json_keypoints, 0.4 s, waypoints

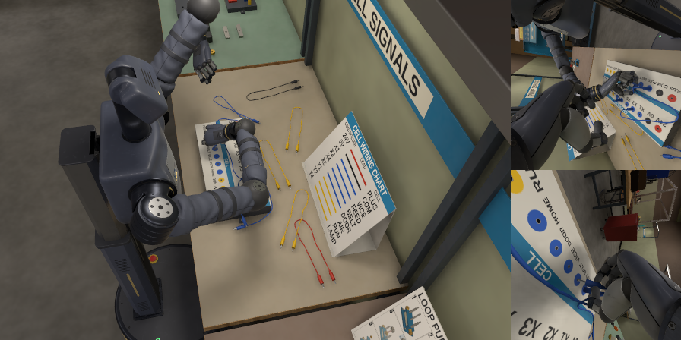R 271 308 80, -1 63 -78, -100 -2 0, 1, tips 17 35 106, 19 56 108, 7 45 62, -10 43 55, -22 42 50. L 299 421 291, 51 -25 -82, 40 92 -3, 14, tips 18 -27 106, 17 -67 108, 7 -44 74, -10 -41 66, -21 -39 59. Base. Camera 199 -857 1385, 12 60 -79, 98 -19 1
{"right": {"points": [272.4, 232.3, 172.8, 281.6, 308.0, 79.6, 260.8, 307.7, 79.6], "thumb": [17.0, 34.7, 106.4], "index": [18.6, 55.6, 107.9], "middle": [6.7, 45.5, 62.1], "ring": [-9.9, 43.3, 55.4], "little": [-21.9, 42.0, 50.4]}, "left": {"points": [237.7, 450.6, 390.1, 305.5, 436.2, 290.7, 292.1, 405.4, 291.6], "thumb": [17.6, -26.8, 106.5], "index": [17.3, -66.9, 107.8], "middle": [6.6, -43.9, 74.2], "ring": [-9.8, -40.7, 66.0], "little": [-20.9, -39.5, 59.4]}, "base": [0.0, 0.0, 0.000]}

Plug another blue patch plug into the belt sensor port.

{"right": {"points": [269.4, 237.4, 167.7, 278.2, 313.2, 74.5, 258.2, 312.8, 74.4], "thumb": [17.8, 43.1, 102.3], "index": [19.7, 48.2, 103.7], "ring": [-10.1, 43.5, 55.2], "little": [-21.5, 42.0, 50.3]}, "left": {"points": [237.7, 450.4, 389.9, 305.5, 436.0, 290.5, 292.1, 405.3, 291.5], "thumb": [17.9, -26.4, 106.8], "index": [17.0, -66.7, 107.8], "middle": [6.6, -43.2, 73.6], "ring": [-9.9, -41.0, 66.1], "little": [-21.1, -39.5, 59.3]}}
